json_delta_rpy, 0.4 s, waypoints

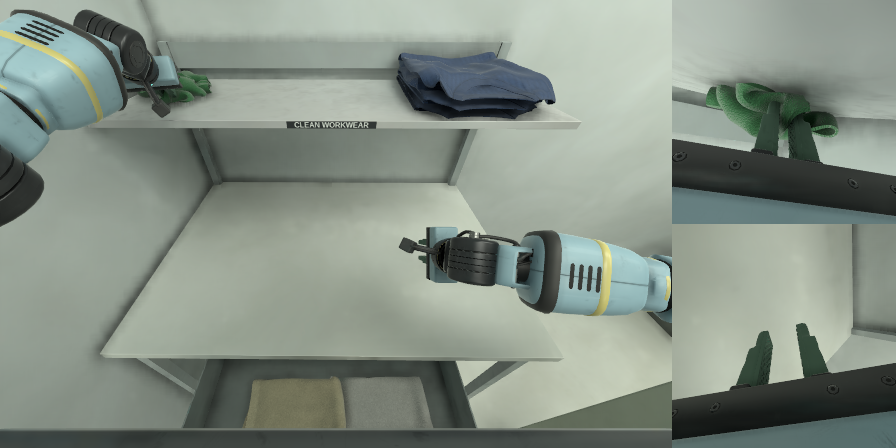R 531 -218 960, 71 1 -70, 70 -1 71, 28. L 802 421 1246, 80 24 -55, -29 96 -1, 11. Base. Head 0 43. Camera 136 0 1416, 73 0 -68, 0 -100 0

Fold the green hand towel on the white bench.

{"right": {"position": {"x": 0.1, "y": 0.1, "z": 0.1}}, "left": {"position": {"x": -4.8, "y": -6.7, "z": 22.1}, "rotation": {"roll": 0.1, "pitch": 0.2, "yaw": 0.0}, "grip": 0.05}}
